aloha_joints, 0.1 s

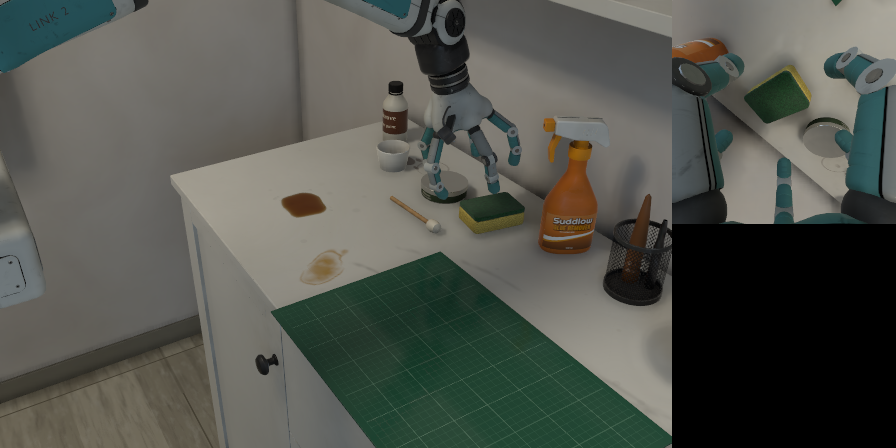R joints -6 66 52 -12 49 -67, 834 46 108, 25 -14 -96, 17 98 -9, 118, tips 0 -68 147, 64 -21 146, 39 54 147, -39 54 147, -64 -21 147. Torso joints 791. Camera 143 -759 648, 41 75 -52, 87 -49 -2
[-0.111, 1.147, 0.913, -0.215, 0.855, -1.175, 0.75, 0.000, -0.068, 0.147, 0.064, -0.021, 0.146, 0.039, 0.054, 0.147, -0.039, 0.054, 0.147, -0.064, -0.021, 0.147, 0.791]

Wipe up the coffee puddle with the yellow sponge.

[-0.112, 1.166, 0.884, -0.223, 0.853, -1.160, 0.75, 0.000, -0.068, 0.147, 0.064, -0.021, 0.146, 0.039, 0.054, 0.147, -0.039, 0.054, 0.147, -0.065, -0.022, 0.147, 0.791]
